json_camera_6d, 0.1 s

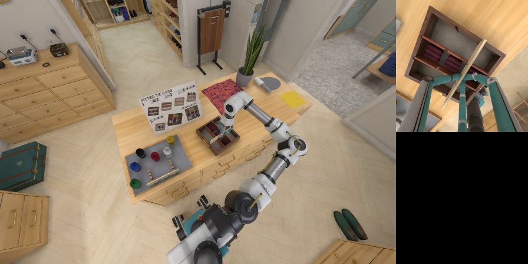R 172 13 957, -4 53 84, 60 69 -41, 0, tips 0 -8 199, 4 4 199, -4 4 199. Camera 922, 0 -52 -85
{"arm": {"position": [0.172, 0.013, 0.957], "rotation": [0.800, -0.488, 0.348, 0.598, 0.690, -0.407], "gripper": 0.000, "thumb": [0.000, -0.008, 0.199], "index": [0.004, 0.004, 0.199], "middle": [-0.004, 0.004, 0.199]}}

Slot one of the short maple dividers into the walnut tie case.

{"arm": {"position": [0.172, 0.017, 0.965], "rotation": [0.799, -0.489, 0.349, 0.599, 0.691, -0.405], "gripper": 0.016, "thumb": [0.000, 0.009, 0.192], "index": [-0.015, -0.008, 0.189], "middle": [0.015, -0.008, 0.189]}}
